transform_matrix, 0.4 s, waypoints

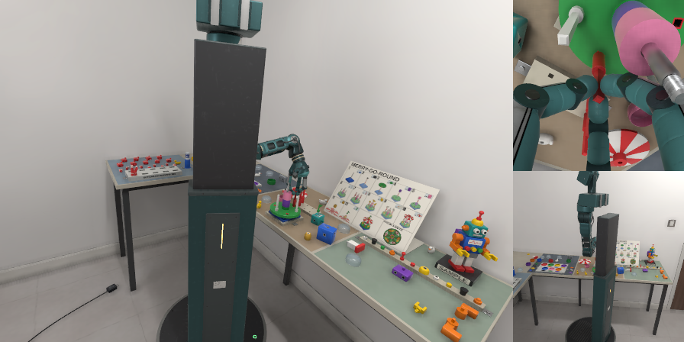R 115 -378 924, 4 -2 -100, 89 46 2, 6, tips 0 -10 152, 10 6 152, -11 6 152. Base. Camera -943 82 1391, 92 -22 -32, -20 -98 9
matrix: -0.459 0.888 0.037 0.115 0.888 0.460 -0.021 -0.378 -0.036 0.023 -0.999 0.924; gripper: 0.006; thumb: 0.000 -0.010 0.152; index: 0.010 0.006 0.152; middle: -0.011 0.006 0.152
base: 0.000 0.000 0.000

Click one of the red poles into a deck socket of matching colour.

matrix: -0.459 0.888 0.030 0.114 0.888 0.459 -0.011 -0.378 -0.024 0.021 -0.999 0.930; gripper: 0.016; thumb: 0.000 -0.017 0.152; index: 0.015 0.009 0.152; middle: -0.017 0.010 0.152
